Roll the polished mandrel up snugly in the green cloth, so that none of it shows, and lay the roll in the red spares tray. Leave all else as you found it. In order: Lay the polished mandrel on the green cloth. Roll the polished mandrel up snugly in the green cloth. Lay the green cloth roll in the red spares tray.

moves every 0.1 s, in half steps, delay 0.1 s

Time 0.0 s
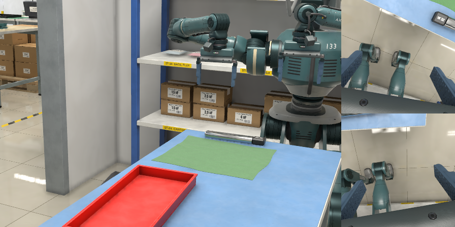C516 R543590662500600500403500526110e512548728 L606579629500600500403500526110e681538629

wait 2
B500498501
B499496503
B499493505
B499491506
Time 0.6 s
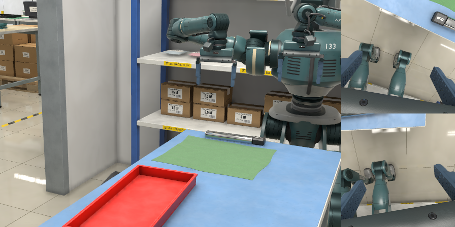C516 R543590662500600500403500526110e511548728 L606579629500600500403500525110e681538629

B499489507
B498487509
B498485510
B498483512
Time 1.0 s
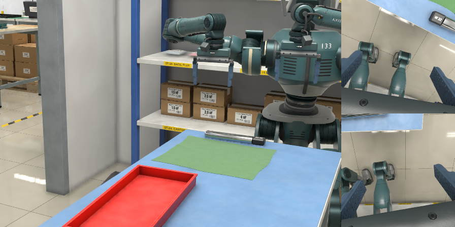C516 R540590661500600500403500523110e507548727 L604579630500600500403500523110e679538632

B498481513
B498478514
B497476515
B497475517
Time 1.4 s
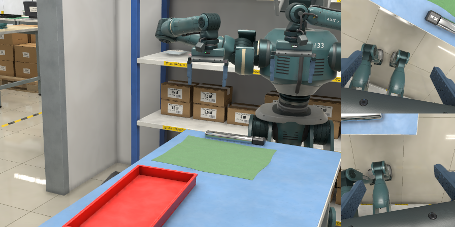C516 R535590660500600500402500520110e499548725 L600579631500600500402500519110e675538636

B497474518
B497472519
B497470520
B496468521
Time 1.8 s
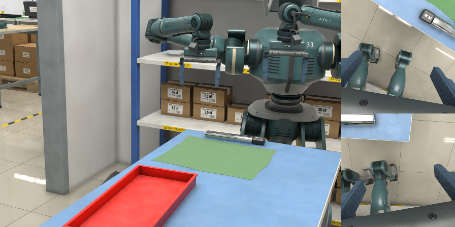C516 R528590658500600500401500514110e489548721 L594579633500600500401500514110e669538641

B496467522
B496466523
B496464524
B496463525
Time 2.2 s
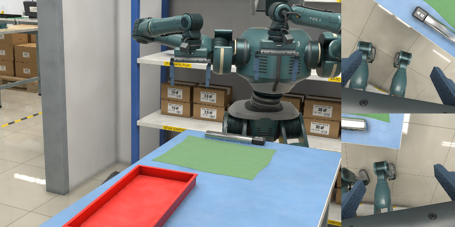C516 R519590656500600500400500508110e477548716 L587579635500600500400500508110e661538648

B496462526
B496461526
B496460527
B496459527
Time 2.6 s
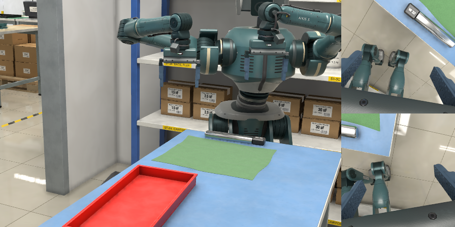C516 R509590652500600500400500501110e464548709 L579579636500600500400500500110e652538655

B496459528
B496459528
B496458529
B495458528
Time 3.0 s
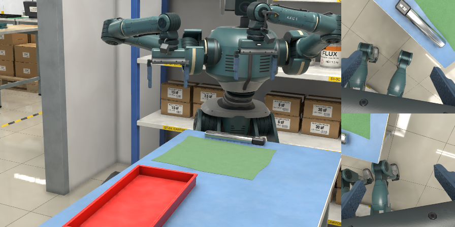C516 R500590647500600500400500492110e449548700 L570579637500600500400500492110e642538661

B495457528
B495457529
B496457529
B496457529
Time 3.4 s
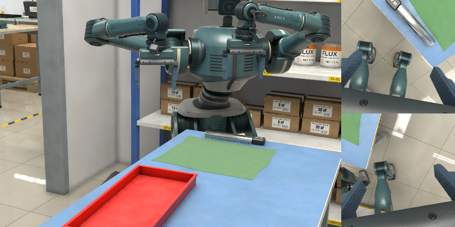C516 R490590642500600500401500484110e435548690 L561579637500600500401500484110e630538667

B496458528
B495458528
B495458528
B496459527
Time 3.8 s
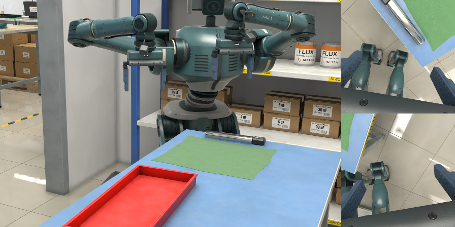C516 R481590635500600500403500476110e422548679 L552579637500600500403500476110e618538672

B496460527
B496461526
B496462526
B496463525
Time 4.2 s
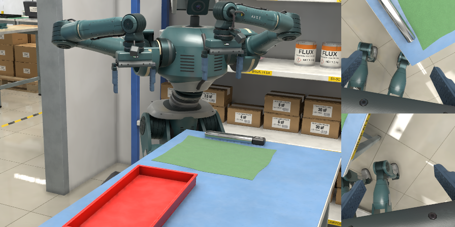C516 R472590628500600500405500469110e411548667 L543579635500600500405500468110e607538676

B496464525
B496465523
B496466522
B497468522
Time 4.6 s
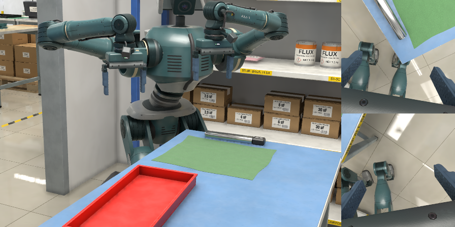C516 R465590622500600500407500462110e401548656 L536579633500600500408500462110e596538679

B497469521
B497471520
B497473518
B497475517
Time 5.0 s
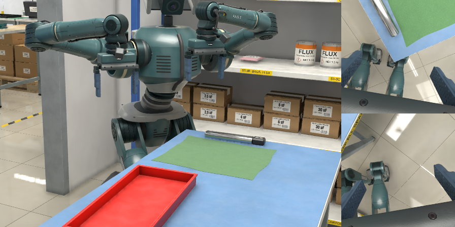C516 R460590615500600500410500457110e393548646 L529579631500600500410500456110e587538680

B497476516
B497478515
B498480514
B498482512
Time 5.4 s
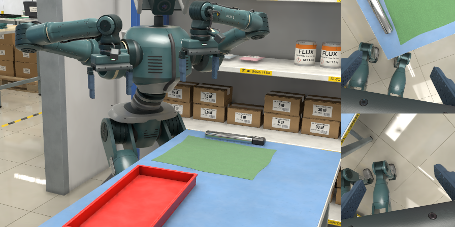C516 R456590611500600500412500453110e388548638 L525579630500600500412500452110e580538681

B498484510
B498486509
B498488508
B499490507
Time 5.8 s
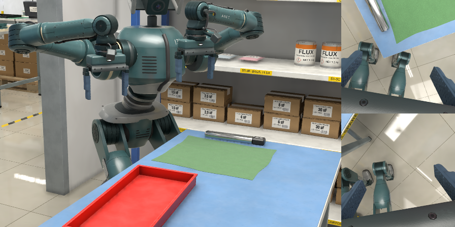C516 R454590607500600500413500450110e384548632 L521579629500600500414500450110e575538682

B499492505
B500495504
B500497502
hold
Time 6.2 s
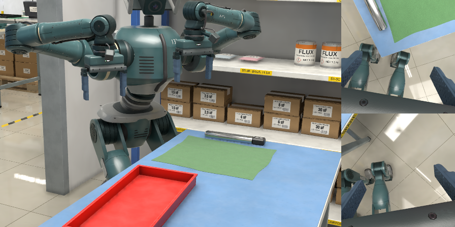C516 R453590606500600500414500449110e383548629 L520579628500600500414500448110e572538682

B500498502
B500495505
B501490508
B502486511
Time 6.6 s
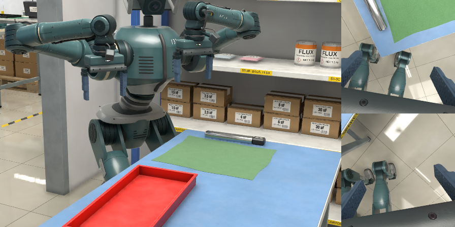C516 R453590605500600500415500448110e383548628 L520579628500600500415500448110e572538682

B503483514
B503481516
B504478519
B505475522
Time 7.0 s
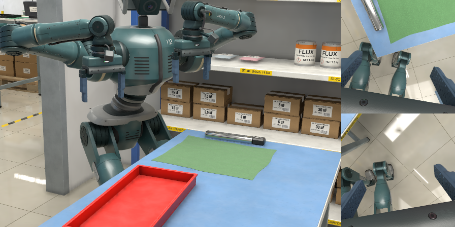C516 R452590599500600500417500445110e381548620 L518579625500600500417500444110e568538681

B505472524
B505469526
B506467528
B506465530
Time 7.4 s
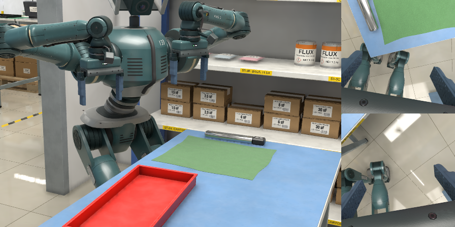C516 R452590589500600500421500439110e380548606 L516579620500600500421500438110e562538680

B507464531
B507462532
B507461534
B507460535
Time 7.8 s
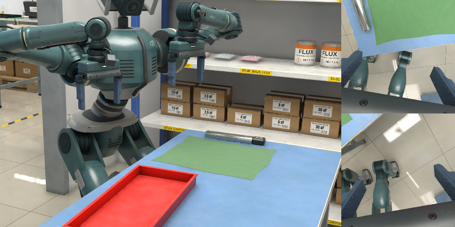C516 R453590577500600500427500432110e380548588 L514579613500600500427500432110e554538677

B508459535
B508459535
B507459535
B507460535
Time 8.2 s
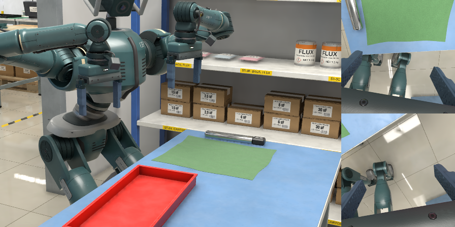C516 R455590563500600500434500425110e381548567 L512579606500600500434500424110e546538673

B507460534
B508460534
B507462532
B507464531
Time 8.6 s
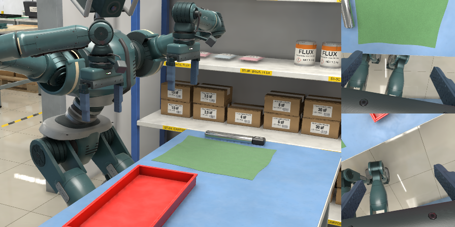C516 R458590551500600500442500419110e385548546 L511579598500600500442500418110e538538669

B506466529
B506468528
B505470526
B505472524
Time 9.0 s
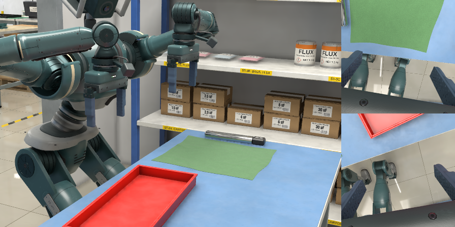C516 R462590540500600500449500414110e389548529 L511579592500600500449500414110e532538664

B504474521
B504478519
B503481516
B502484514
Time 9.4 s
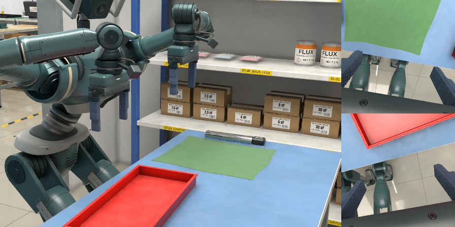C516 R466590533500600500454500411110e394548517 L511579587500600500455500411110e527538661

B502487511
B502491508
B501495504
hold
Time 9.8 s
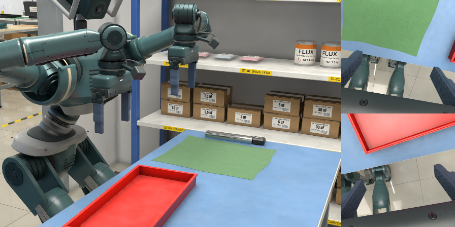C516 R468590529500600500457500410110e396548510 L512579585500600500457500410110e525538659

hold
hold
hold
hold
L510506508
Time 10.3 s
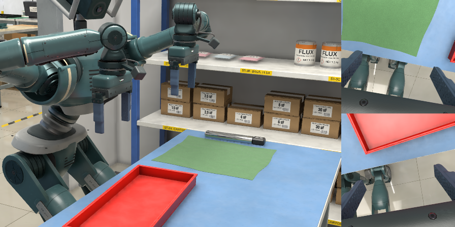C516 R467590529500600500457500410110e396548510 L511579585500600500457500410110e525538659

L524512518
L543524537500498500500
L559532549
L569538557500496500500
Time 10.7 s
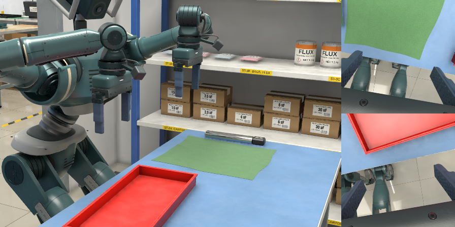C516 R467590529500600500457500410110e396548510 L516581589500600500457500409110e527540663

L573538559
L573538559e519520562
L573538559500498500500
L573540559500496500500
